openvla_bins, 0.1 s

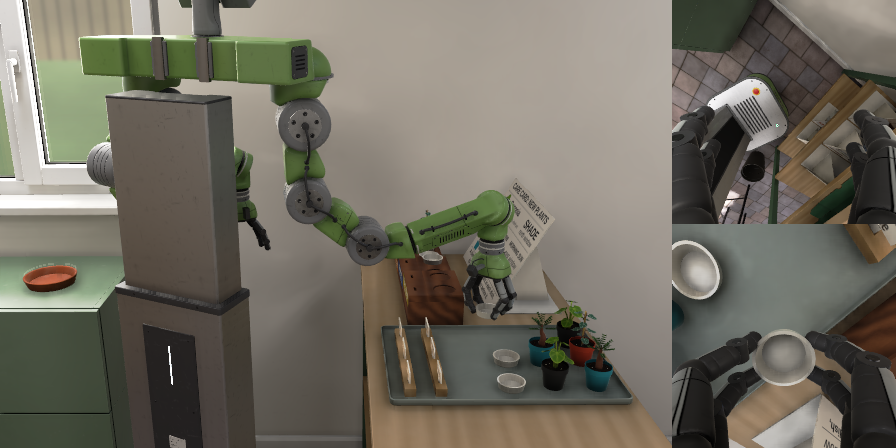R 369 206 1684, 1 95 31, -73 -20 65, 40, tips 19 -28 146, 18 28 146, -18 28 146, -18 -28 146. L -270 73 1981, 1 95 31, 82 -18 54, 126, tips 18 74 147, 18 -74 147, -18 -74 147, -18 74 147. Base. Camera 797, -1 -95 -31

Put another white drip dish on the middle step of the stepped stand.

124 115 140 128 117 124 50 128 128 128 128 128 128 128 128 128 128 128 128 128 128 128 128 128 128 255 128 128 128 128 128 128 128 128 128 128 128 128 128 128 128
